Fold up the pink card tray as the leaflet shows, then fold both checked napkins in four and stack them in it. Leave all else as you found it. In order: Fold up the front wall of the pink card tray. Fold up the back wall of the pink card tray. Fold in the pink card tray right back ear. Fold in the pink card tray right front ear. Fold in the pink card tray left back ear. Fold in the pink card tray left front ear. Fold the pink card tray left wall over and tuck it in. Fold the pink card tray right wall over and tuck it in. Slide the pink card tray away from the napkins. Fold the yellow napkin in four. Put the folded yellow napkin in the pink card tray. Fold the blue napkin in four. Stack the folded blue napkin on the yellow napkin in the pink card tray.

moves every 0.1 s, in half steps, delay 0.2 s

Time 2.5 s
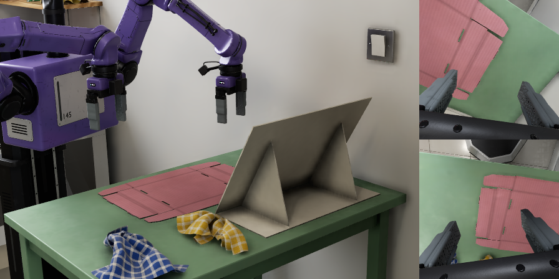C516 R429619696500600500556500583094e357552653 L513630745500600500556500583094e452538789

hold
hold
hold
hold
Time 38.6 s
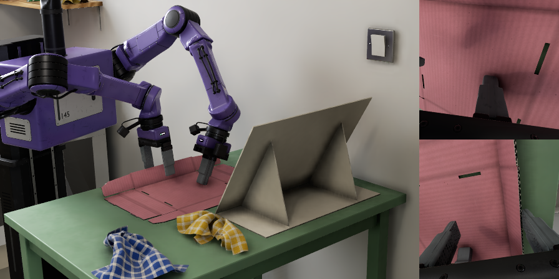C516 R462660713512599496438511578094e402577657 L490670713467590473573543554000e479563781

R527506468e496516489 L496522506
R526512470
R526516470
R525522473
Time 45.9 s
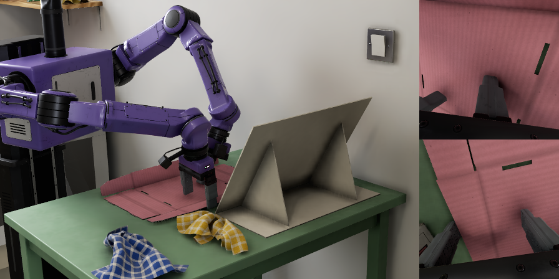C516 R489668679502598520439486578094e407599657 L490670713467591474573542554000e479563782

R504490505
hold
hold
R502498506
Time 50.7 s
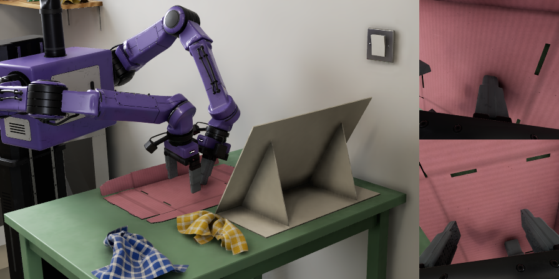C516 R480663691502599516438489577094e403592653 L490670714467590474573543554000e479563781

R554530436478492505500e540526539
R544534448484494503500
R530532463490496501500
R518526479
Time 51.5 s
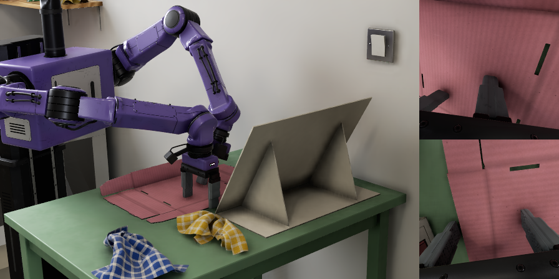C516 R490670679498600502433497574094e411597661 L490670714466590474573543554000e479563781

R499504504
R500504506
R498504507
hold
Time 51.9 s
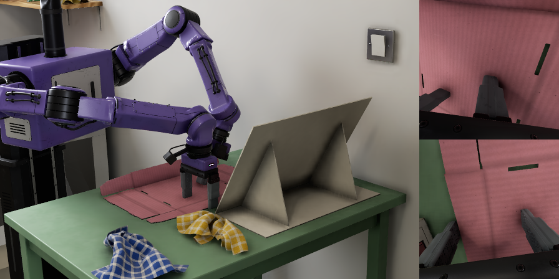C516 R489671679499600502434498575094e411597661 L490670714466590474573543554000e479563781

R496504508
hold
hold
hold
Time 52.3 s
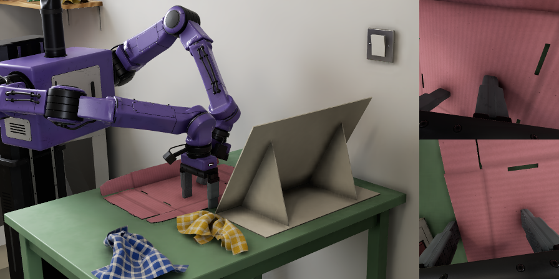C516 R489670679499600501434499575094e410597661 L489670714466590474573543554000e479563781

R499502509506498500500
R499500509509498495500
R499500509514500491500
R499500509515500489500 L499528503
R498500507517498488500
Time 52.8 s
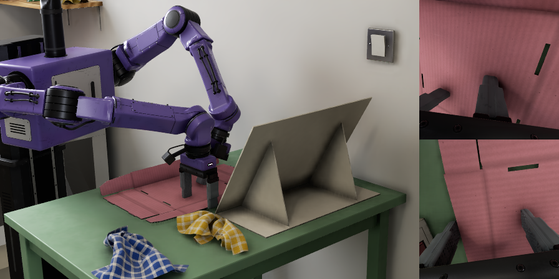C516 R489670679502600503434499575094e408596658 L489670714466590474573543554000e479563781

R498498507517498488500
R498498507512498492500
R501500508507500496500
R501500508
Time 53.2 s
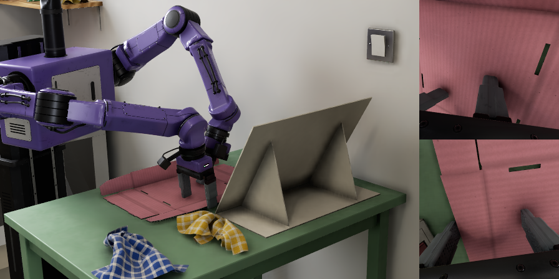C516 R489670679510599512434498575094e404597653 L489670714466590474573543554000e479563782

hold
hold
hold
R501500508505502503500
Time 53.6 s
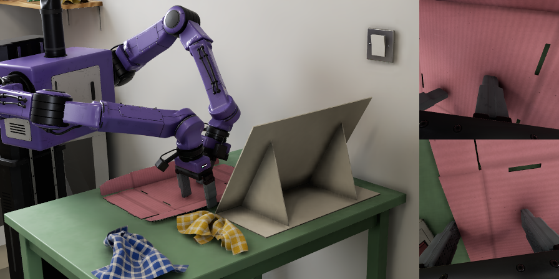C516 R489670679512598513434498575094e403597653 L489670714466590474573543554000e479563781

R501500510506506504500
R504498511509510508500
R504496511512512511500
R504492511518508515500
R503490509520504516500
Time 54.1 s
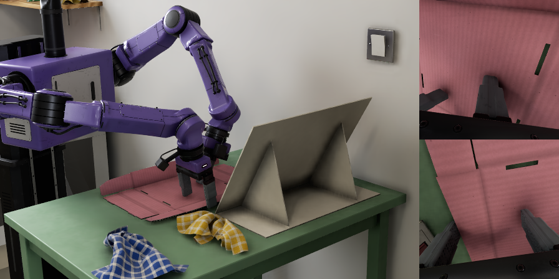C516 R489669680510598515438494578094e404597654 L489670714466590474573543554000e479563782

R501492508516500511500
R501496508
hold
hold
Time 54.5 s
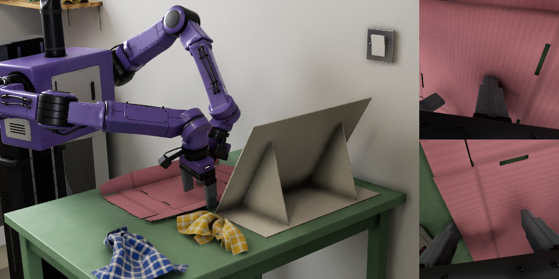C516 R489667680504597524441483579094e406599656 L489670714466590474573543554000e479563782

R501496508509500508500
R501492508515500512500
R501488508520500515500
R501486508520500515500
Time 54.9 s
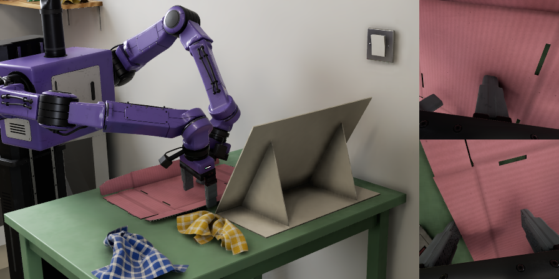C516 R489667680501596527442478579094e407599657 L489670714466590474573543554000e479563781

R501484510519498513500
R501484510514498510500
R502486512511498507500
R500486513508500506500
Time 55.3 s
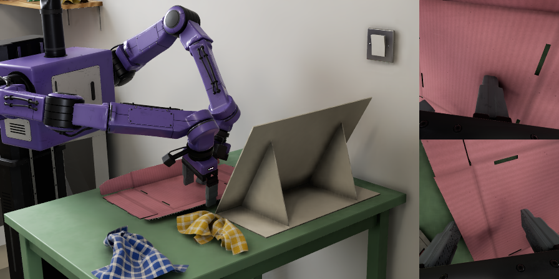C516 R489664680494593536444467576094e410601660 L489670714466590474573543554000e479563782

R499486515
R497488516e496502495 Le503512491
R496488518
R496490518
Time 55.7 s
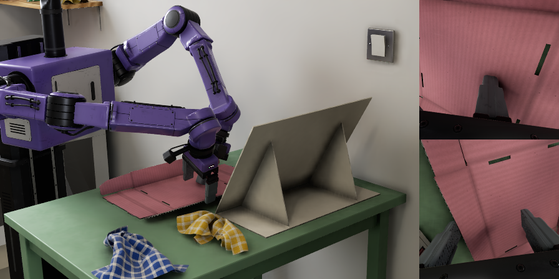C516 R489661681493592538445464576094e410600660 L489670714466590474573543554000e479563781

hold
hold
hold
hold
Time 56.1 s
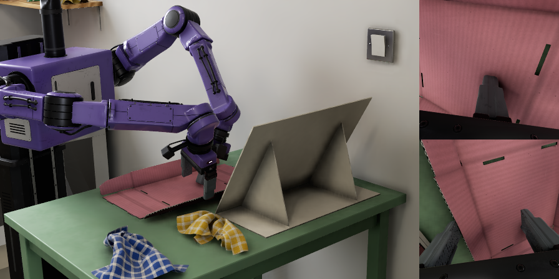C516 R488660681493592538445465576094e409599659 L489670714466590474573543554000e479563781

R497500516505498503500
R494496519503496503500
R491496524
R489498525503496501500
R488500527499498498500
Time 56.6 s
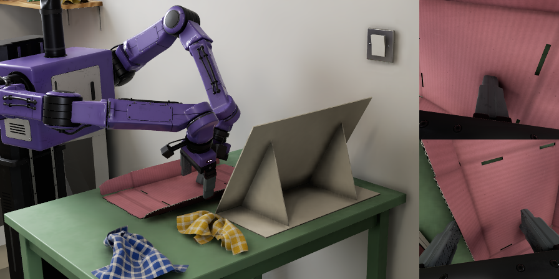C516 R487658682493592537444465575094e408598658 L489670714466590474573543554000e479563781

R487502525497498497500
R487504525495498497500
R487504523494498496500
R487508523494498496500
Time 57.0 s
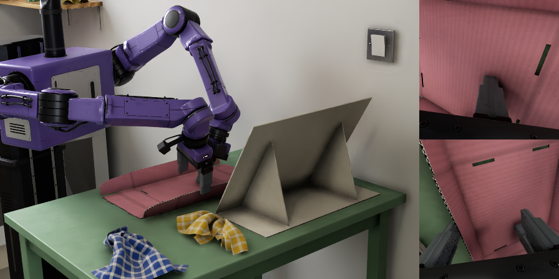C516 R485658686495594534443469576094e406596655 L489670714466590474573543554000e479563781

R485508526494498496500
R485512526494500496500
R485516526494500496500
R487518523494500496500
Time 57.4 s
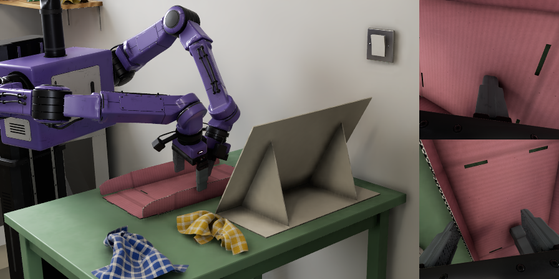C516 R482658689499596529441476577094e403593653 L489670714466590474573543554000e479563781

R488520521495500497500
R489522518495500497500e491504492
R492522515495500497500 L500530500
R494520513497500497500
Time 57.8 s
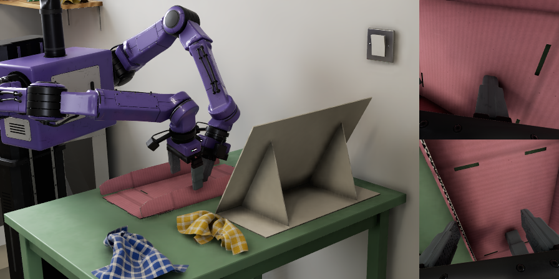C516 R480659693503597524441482579094e401592651 L489670714466590474573543554000e479563781

R497518509497500499500
hold
R501510504501500502500
hold
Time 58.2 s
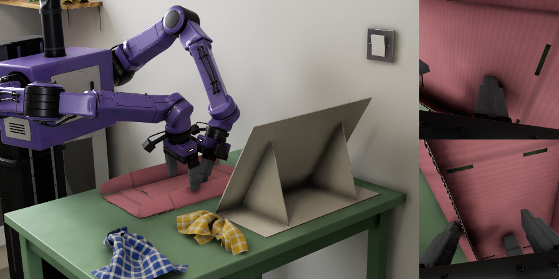C516 R479662695506598520440487579094e400592651 L489670714466590474573543554000e479563781

hold
R501510502503498501500
R499512503
hold
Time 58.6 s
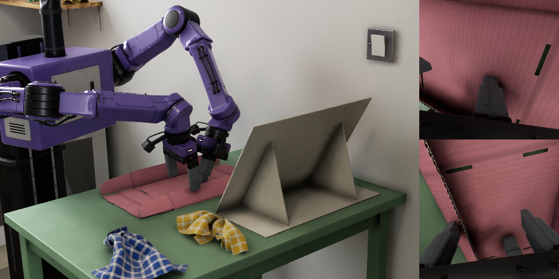C516 R478662695507598520440488579094e400592651 L489670714466590474573543554000e479563781

R501510502503498503500
R503502501502498506500
R506494498500498506500
R508484493498500507500
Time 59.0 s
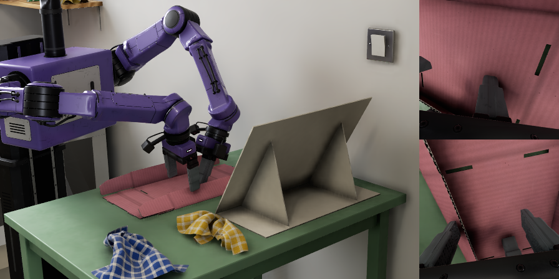C516 R478662695506598520439488578094e400592651 L489670714466590474573543554000e479563781

R513478489497500505494
R516480484495500504500
R516484478492500503472
R510486453486500503500e501490502
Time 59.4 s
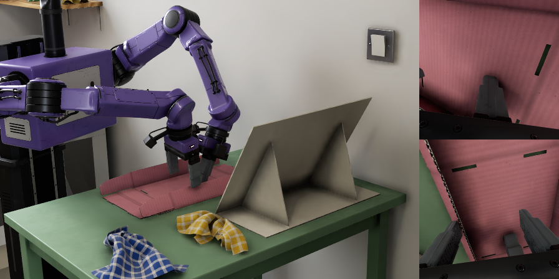C516 R480658693504598517439488579088e401590652 L489670714466590474573543554000e479563781

R501486426482500504473e489488493
R487490403482500504500e472488480
R471496394485500505473e461490471
R461502389487500504500e450496464
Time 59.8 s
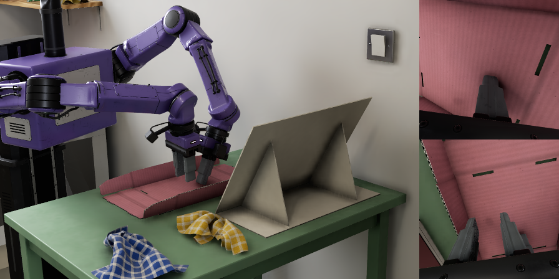C516 R479655683503600508439495579035e400587652 L489670714466590474573543554000e479563781

R458506387489500504493
R462518392
R470528403495500504500
R480546429
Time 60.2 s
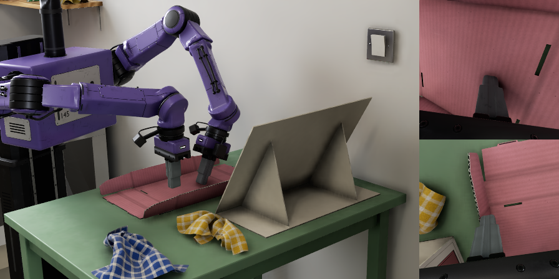C516 R472655663501600501439500579000e391587645 L489670714466590474573543554000e479563781

R491556454e490530489
R499550477
R503536491
hold
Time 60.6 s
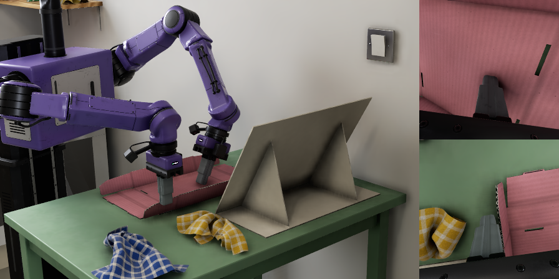C516 R468663654500600500439500579000e388591643 L489670714466590474573543554000e479563781

hold
hold
hold
hold
R505506496
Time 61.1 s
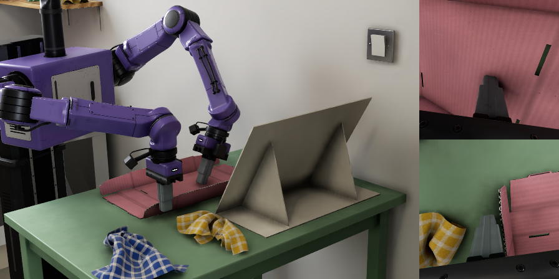C516 R468665654500600500439500580000e388592643 L489670714466590474573543554000e479563781

R507506496
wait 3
R499504503
R492504509
R483504518
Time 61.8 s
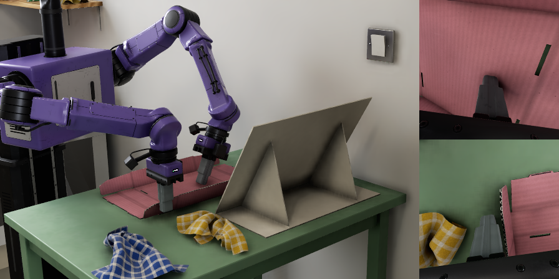C516 R468665653500600500439500580000e388592643 L489670714466590474573543554000e479563781

R475506527
R473506534
R475506538
R480504540e488496496
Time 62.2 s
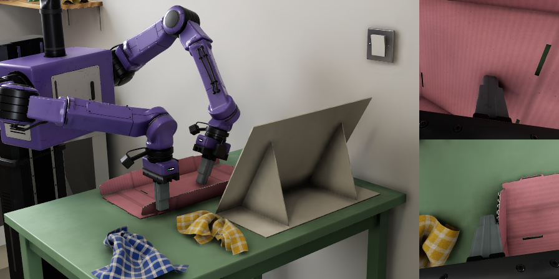C516 R465665657500600500439500580000e385590641 L489670714466590474573543554000e479563781

R487504542e493496498
R494504544e505498503
R501504546e513496506
R509504547e520496510
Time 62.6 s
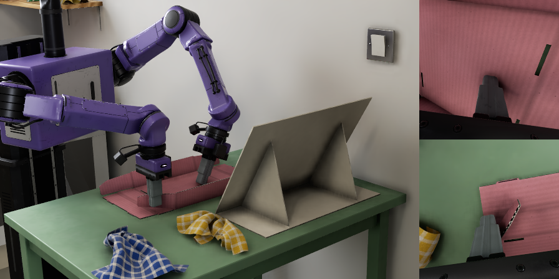C516 R460665666500600500439501580000e384589641 L489670714466590474573543554000e479563781

R518504547e525498513
R525504542
R530504540
R537504534
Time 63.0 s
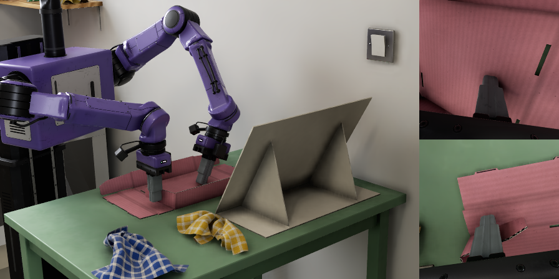C516 R461665673500600500439500580000e388589643 L489670714466590474573543554000e479563781

R542504530
R546504523
R548504518
R552504510
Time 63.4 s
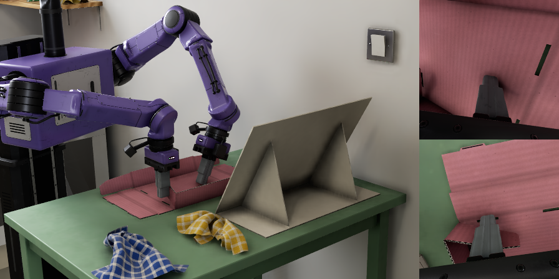C516 R467665680500600500439500580000e395588647 L489670714466590474573543554000e479563781

R552504506e534512525
R548504499e528516520
R542504494
R533504491
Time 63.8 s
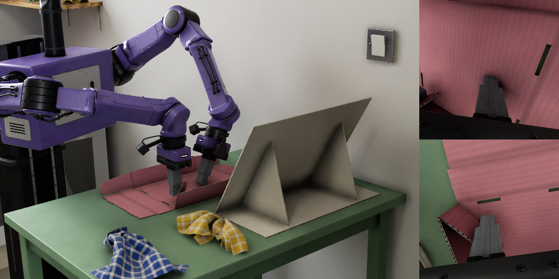C516 R475665682499600500439500580000e401590652 L489670714466590474573543554000e479563781

R525504492
R517504494
hold
hold
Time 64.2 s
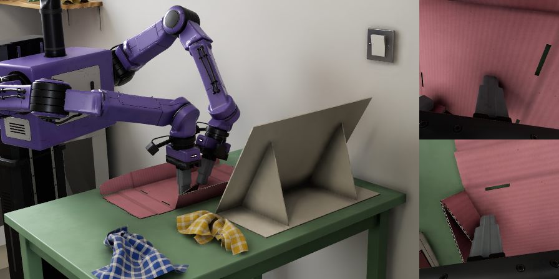C516 R480665681500600500439500580000e404591654 L489670714466590474573543554000e479563781

hold
hold
R499502498
R494498500
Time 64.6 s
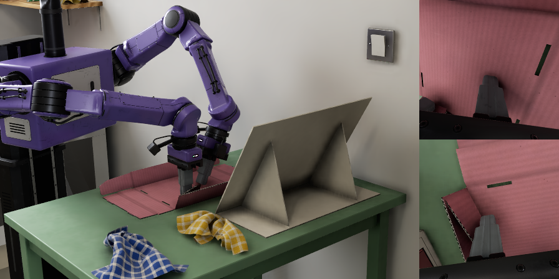C516 R480665681500600500439500579000e404591654 L489670714466590474573543554000e479563781

R482488504
R471480508
R463468508
R460460505e463470478
